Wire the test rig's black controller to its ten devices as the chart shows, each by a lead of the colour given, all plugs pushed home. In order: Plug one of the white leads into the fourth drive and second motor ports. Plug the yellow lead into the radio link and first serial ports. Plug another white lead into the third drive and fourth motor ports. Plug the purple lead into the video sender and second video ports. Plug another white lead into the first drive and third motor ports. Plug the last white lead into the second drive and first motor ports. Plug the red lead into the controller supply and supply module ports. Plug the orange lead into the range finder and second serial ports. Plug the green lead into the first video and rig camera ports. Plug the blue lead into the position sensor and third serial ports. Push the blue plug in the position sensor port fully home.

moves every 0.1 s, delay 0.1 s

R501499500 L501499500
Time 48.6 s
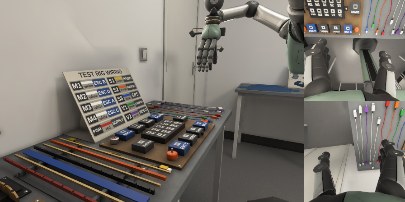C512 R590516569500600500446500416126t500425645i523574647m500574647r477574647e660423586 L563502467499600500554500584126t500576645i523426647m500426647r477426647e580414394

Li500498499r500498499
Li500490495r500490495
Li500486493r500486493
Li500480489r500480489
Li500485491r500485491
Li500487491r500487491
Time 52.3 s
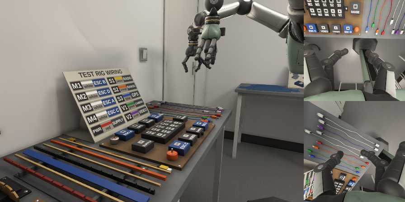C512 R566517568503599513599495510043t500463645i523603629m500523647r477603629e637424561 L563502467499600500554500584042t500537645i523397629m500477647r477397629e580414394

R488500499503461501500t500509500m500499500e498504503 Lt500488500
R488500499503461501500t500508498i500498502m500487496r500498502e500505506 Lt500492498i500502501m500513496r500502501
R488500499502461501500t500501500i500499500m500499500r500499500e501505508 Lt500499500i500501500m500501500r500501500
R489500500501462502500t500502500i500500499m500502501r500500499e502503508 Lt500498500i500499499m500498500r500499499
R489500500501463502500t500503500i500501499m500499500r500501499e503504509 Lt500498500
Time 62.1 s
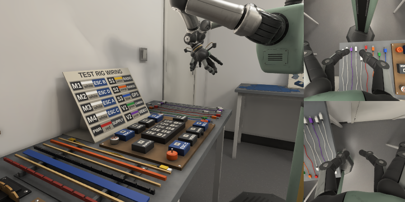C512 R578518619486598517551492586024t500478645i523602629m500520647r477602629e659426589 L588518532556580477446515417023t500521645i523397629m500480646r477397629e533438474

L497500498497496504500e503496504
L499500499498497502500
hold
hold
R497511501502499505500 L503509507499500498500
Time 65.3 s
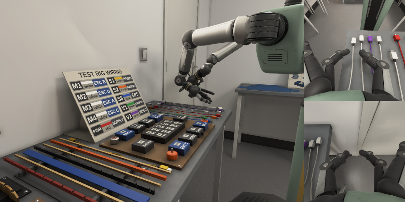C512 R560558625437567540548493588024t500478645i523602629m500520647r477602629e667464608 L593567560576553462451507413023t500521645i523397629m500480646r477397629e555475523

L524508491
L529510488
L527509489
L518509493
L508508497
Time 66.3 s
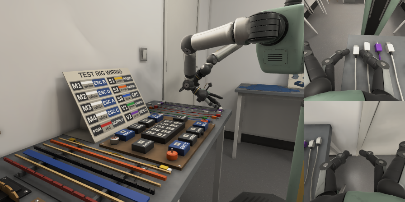C512 R560558625437567540548493588024t500478645i523602629m500520647r477602629e667464608 L606574556576553462451507413023t500521645i523397629m500480646r477397629e553481520

L500504498
hold
hold
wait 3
L501500499500501500500
L501501499
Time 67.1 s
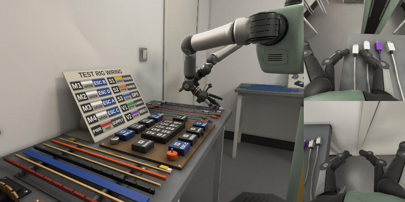C512 R560558625437567540548493588024t500478645i523602629m500520647r477602629e667464608 L606575556576553462451507413023t500521645i523397629m500480646r477397629e553482521

hold
hold
hold
Lm500514496
Lt500491500m500516494
Lt500479495m500516493
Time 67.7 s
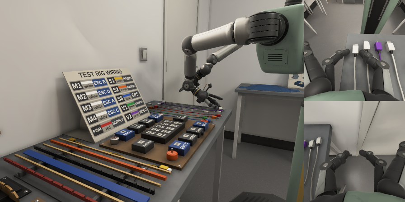C512 R560558625437567540548493588024t500478645i523602629m500520647r477602629e667464608 L606575556576553461451507413021t500521645i523397629m500483646r477397629e554482521

L501501499t500480495m500515492
hold
Lm500518491
Lt500486495
L501501499501500500500
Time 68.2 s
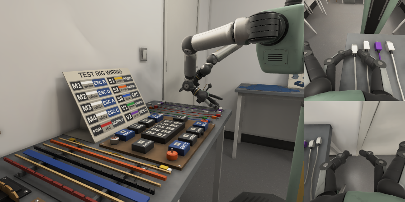C512 R560558625437567540548493588024t500478645i523602629m500520647r477602629e667464608 L606575556575553461451507413010t500516645i523397629m500488644r477397629e554482521

hold
hold
L500497498501500501500
L499492497502500502500
L496486494503500505500
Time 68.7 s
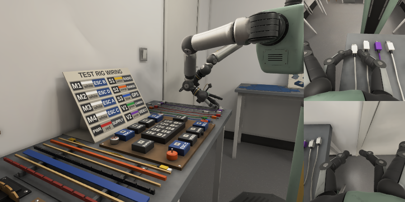C512 R560558625437567540548493588024t500478645i523602629m500520647r477602629e667464608 L606575556575553461450507413010t500516646i523397629m500488644r477397629e553482521

L493482489506499509500
R499499498 L491479485509499514500
R496500496 L488479483511499519500e474466469
R489502491501501502500 L487481483512498521500e479464469
R482504485502501504500 L489484485512498522500
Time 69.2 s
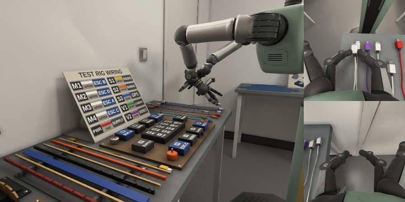C512 R559558625437567540548493588024t500478645i523602629m500520647r477602629e666465607 L601566550562573471450508414010t500516646i523397629m500488644r477397629e541469508

R475507476503500505500 L490488487513498523500
R471508469503500506500 L491492490513499523500
R471509461503501506500 L493496493513499523500
R475508457503501505500 L495500495513498523500
R481509459503501505500 L496504498513498523500e511488516
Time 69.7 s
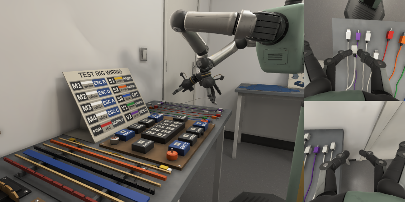C512 R545562612432559543549493587024t500478645i523602629m500520647r477603629e654472600 L594562545526596493450508414010t500516646i523397629m500488644r477397629e536455498

R486510466503501504500 L497506500512499521500e518489525
R492511475501500503500 L499506502510499518500e520494528
R496509485 L500506502508499515500e517501526
R499505493 Le511502516
R500501497501500501500 L501501500501500503500
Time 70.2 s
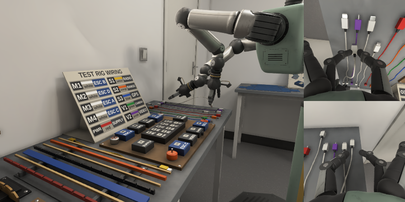C512 R538568596429553546550493586024t500478645i523602629m500520647r477602629e645480591 L592564545491599514450508414010t500516646i523397629m500488644r477397629e544451509

hold
R501499499500500500500
L501499500
hold
hold
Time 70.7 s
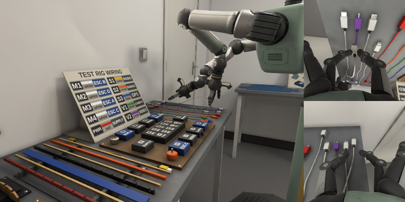C512 R537568595429553546550493586024t500478645i523602629m500520647r477602629e644481591 L592565546489598515449507414010t500516646i523397629m500488644r477397629e546451511

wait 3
R502499500
hold
hold
R501498500
hold
R500499501
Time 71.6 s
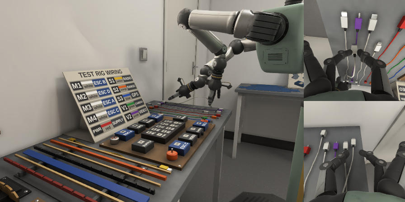C512 R538568595429553546550493586024t500478645i523602629m500520647r477602629e645481591 L592565546489598515449507414010t500516646i523397629m500488644r477397629e546451511

R492502507500501500500
R484504513500502500500
R480505516500503500500
R481505515500503500500
R488506509
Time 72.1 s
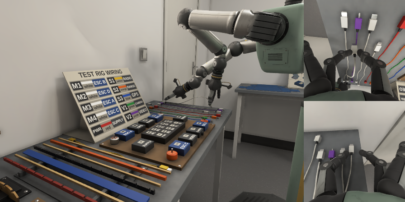C512 R530570601431553549553493584024t500478645i523602629m500520647r477602629e641484587 L592565546489598515449507414010t500516646i523397629m500488644r477397629e546451511

R496506504
R502503505
R505501507
R507500509
R507500508
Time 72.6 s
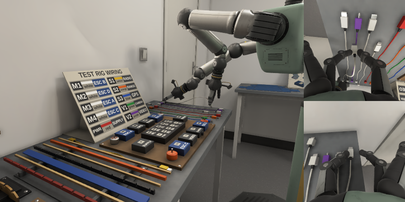C512 R529573605431553549554493584024t500478645i523602629m500520647r477602629e640487584 L592565546489598515449507414010t500516646i523397629m500488644r477397629e546451511

R504499504
R501497499
R499497496
R498499494
R499502495
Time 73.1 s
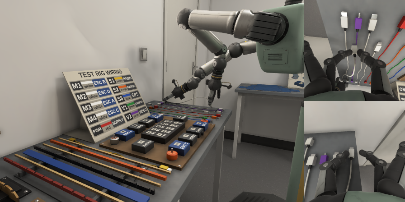C512 R530572606431553549554493584024t500478645i523602629m500520647r477602629e641486585 L592565546489598515449507414010t500516646i523397629m500488644r477397629e546451511

R500505498
R501506500
R501506500
hold
hold
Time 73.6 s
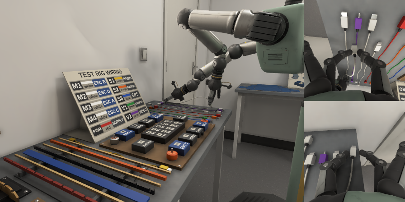C512 R529575605431553549554493584023t500479645i523602629m500520647r477602629e640489584 L592565546489598515449507414010t500516646i523397629m500488644r477397629e546451511

hold
hold
Rt500499500
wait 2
Rm500487497
Rt500509500m500484494
Rt500520495m500484493
R502501499m500485492
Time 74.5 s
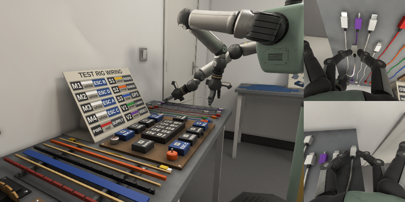C512 R529575605431553549554493584012t500481645i523602629m500511644r477602629e640489584 L592565546489598515449507414010t500516646i523397629m500488644r477397629e546451511

hold
Rt500514495m500482491
hold
hold
hold
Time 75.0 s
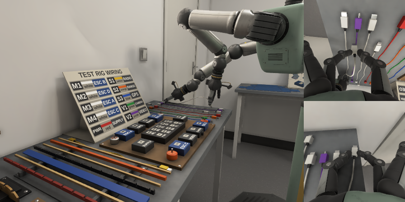C512 R529575605431553549554493584011t500485645i523602629m500513644r477602629e640489583 L592565546489598515449507414010t500516646i523397629m500488644r477397629e545451511

R503497501500500499500 L501498500
R504492501498500497500 L500497501
R505486503496501493500 L500495501
R506483505493501488500 L502493502501501501500
R507482506490501483500 L508490504501503502500
R509482508488502480500 L514486507501505503500
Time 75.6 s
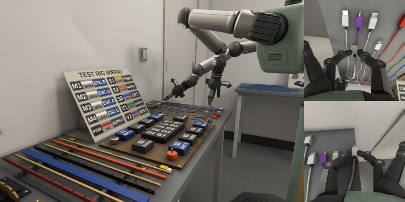C512 R531570607439566545554493584011t500485645i523602629m500513644r477602629e640482585 L592563547488598516448507415010t500516646i523397629m500488644r477397629e547449512

R513483506488502480500 L523481511501509504500
R518485503488503481500 L530477514502512505500
R525487496489504483500 L536473517502514507500
R533490488491505486500 L537470517503516508500e540475523
R539492482492506489500 L537468517504518508500e539474517
